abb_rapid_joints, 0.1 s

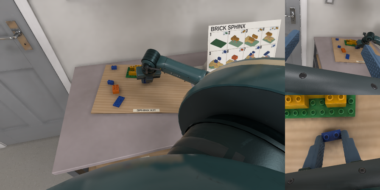R joints 14 58 -16 106 -143 85 58, 467 -448 31, 36 -27 -89, -60 -80 0, 30. L joints 31 40 43 142 -75 88 7, 310 242 435, 65 -76 -7, -76 -65 -5, 110. Torso joints 366. Base. Head -44 47. Camera 87 -55 494, 50 -47 -73, -69 -72 0
T_ROB_R: MoveAbsJ [13.9,58.0,-15.8,106.3,-142.8,84.7,58.2], vmax, fine, tool0;
T_ROB_R: g_MoveTo 30.5;
T_ROB_L: MoveAbsJ [30.6,40.1,42.5,141.8,-75.2,87.8,6.5], vmax, fine, tool0;
T_ROB_L: g_MoveTo 110.0;
Set_torso [365.5];
Set_base [0.0,0.0,0.0];
Set_head [-43.7,46.6];

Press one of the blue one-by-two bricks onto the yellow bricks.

T_ROB_R: MoveAbsJ [17.7,57.9,-15.9,106.5,-141.6,88.6,58.2], vmax, fine, tool0;
T_ROB_R: g_MoveTo 21.5;
Set_base [-0.2,0.1,0.0];
Set_head [-43.6,46.5];
